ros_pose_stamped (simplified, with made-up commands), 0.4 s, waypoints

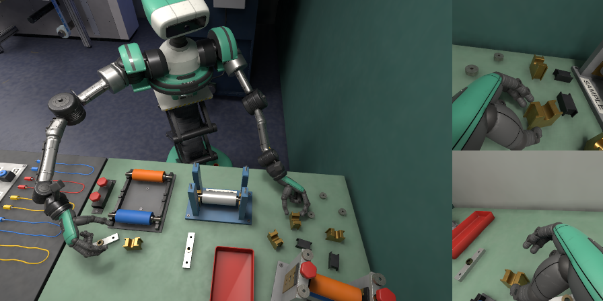R 651 -455 117, 27 76 -60, 94 -34 0, 59, tips 15 9 124, 24 84 126, 6 84 125, -10 40 66, -21 39 59. L 803 168 35, 71 -37 -60, -45 -89 1, 40, tips 15 -19 124, 24 -75 125, 7 -75 125, -10 -40 66, -21 -39 60. Base. Camera 1023 -222 849, -57 27 -78, 41 91 1
right_pose: {position: {x: 0.6513, y: -0.4551, z: 0.1167}, orientation: {x: -0.731, y: -0.513, z: -0.366, w: 0.259}}
right_gripper: {position: 0.0594}
right_thumb: {thumb_x: 0.0153, thumb_y: 0.0094, thumb_z: 0.1244}
right_index: {index_x: 0.0237, index_y: 0.0838, index_z: 0.1256}
right_middle: {middle_x: 0.0060, middle_y: 0.0838, middle_z: 0.1254}
right_ring: {ring_x: -0.0100, ring_y: 0.0400, ring_z: 0.0659}
right_little: {little_x: -0.0212, little_y: 0.0394, little_z: 0.0592}
left_pose: {position: {x: 0.8029, y: 0.1676, z: 0.0354}, orientation: {x: 0.869, y: -0.205, z: 0.436, w: 0.111}}
left_gripper: {position: 0.0404}
left_thumb: {thumb_x: 0.0147, thumb_y: -0.0193, thumb_z: 0.1240}
left_index: {index_x: 0.0239, index_y: -0.0748, index_z: 0.1254}
left_middle: {middle_x: 0.0066, middle_y: -0.0746, middle_z: 0.1251}
left_ring: {ring_x: -0.0099, ring_y: -0.0399, ring_z: 0.0659}
left_little: {little_x: -0.0212, little_y: -0.0387, little_z: 0.0596}
base: {forward: 0.0000, left: 0.0000, turn_left: 0.000}

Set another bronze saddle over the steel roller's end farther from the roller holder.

right_pose: {position: {x: 0.6512, y: -0.4550, z: 0.1169}, orientation: {x: -0.732, y: -0.514, z: -0.366, w: 0.259}}
right_gripper: {position: 0.0595}
right_thumb: {thumb_x: 0.0155, thumb_y: 0.0088, thumb_z: 0.1244}
right_index: {index_x: 0.0237, index_y: 0.0846, index_z: 0.1256}
right_middle: {middle_x: 0.0060, middle_y: 0.0842, middle_z: 0.1254}
right_ring: {ring_x: -0.0101, ring_y: 0.0399, ring_z: 0.0659}
right_little: {little_x: -0.0208, little_y: 0.0394, little_z: 0.0592}
left_pose: {position: {x: 0.8084, y: 0.1651, z: 0.0316}, orientation: {x: 0.869, y: -0.205, z: 0.437, w: 0.110}}
left_gripper: {position: 0.0233}
left_thumb: {thumb_x: 0.0156, thumb_y: -0.0278, thumb_z: 0.1230}
left_index: {index_x: 0.0233, index_y: -0.0701, index_z: 0.1248}
left_middle: {middle_x: 0.0065, middle_y: -0.0700, middle_z: 0.1245}
left_ring: {ring_x: -0.0100, ring_y: -0.0404, ring_z: 0.0649}
left_little: {little_x: -0.0211, little_y: -0.0392, little_z: 0.0586}
base: {forward: 0.0000, left: 0.0001, turn_left: 0.000}
